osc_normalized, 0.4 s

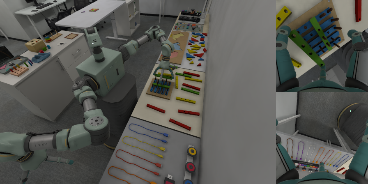R 165 -587 197, 0 0 -100, 0 100 0, 142, tips 0 -108 127, 96 55 129, -96 55 129. L 372 275 103, 5 -34 -94, 14 -93 34, 142, tips 0 80 146, 81 -41 141, -80 -40 142. Base. Camera 621 -488 838, -36 55 -75, 87 49 -5

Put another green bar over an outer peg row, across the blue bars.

[0.000, 0.000, 0.000, 0.000, 0.000, 0.000, -1.00, 0.000, 0.000, 0.000, 0.000, 0.000, 0.000, 0.000, 0.000, 0.000, 0.001, -0.001, -0.133, 0.000, 0.000, 0.000, -1.00, 0.000, 0.000, 0.000, 0.000, 0.000, 0.000, 0.000, 0.000, 0.000, 0.000, 0.000, 0.000]
